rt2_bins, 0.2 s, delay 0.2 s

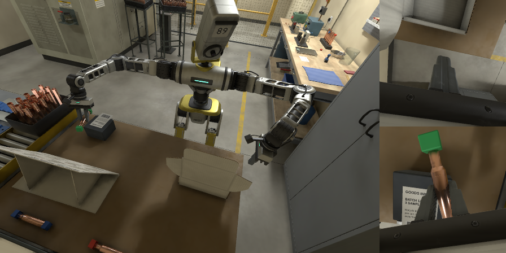R 356 -587 945, 28 3 -96, 24 -97 4, 21. L 473 282 1011, -2 -19 -98, -99 11 0, 0. Base. Camera 956 59 1630, -71 -8 -70, -18 98 7

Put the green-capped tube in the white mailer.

0 140 169 136 125 126 148 255 128 128 128 128 128 128 254 128 128 128
